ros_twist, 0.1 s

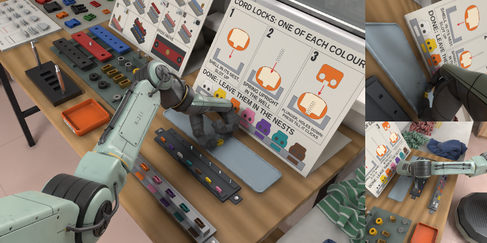R 769 -17 8, -19 -51 -84, 94 -35 -1, 7, tips 22 37 128, 24 73 130, 8 53 84, -14 49 75. Base. Camera 162 -255 713, 62 36 -70, 49 -87 -1

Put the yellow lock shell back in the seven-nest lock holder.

twist: {linear: {x: -0.054, y: 0.054, z: 0.055}, angular: {x: 0.48, y: -0.25, z: -0.50}}
gripper: {position: 0.005}
thumb: {thumb_x: 0.000, thumb_y: 0.000, thumb_z: 0.000}
index: {index_x: 0.000, index_y: 0.000, index_z: 0.000}
middle: {middle_x: 0.000, middle_y: 0.000, middle_z: 0.000}
ring: {ring_x: 0.000, ring_y: 0.000, ring_z: 0.000}
cmd_vel: {linear: {x: 0.000, y: 0.000}, angular: {z: 0.00}}
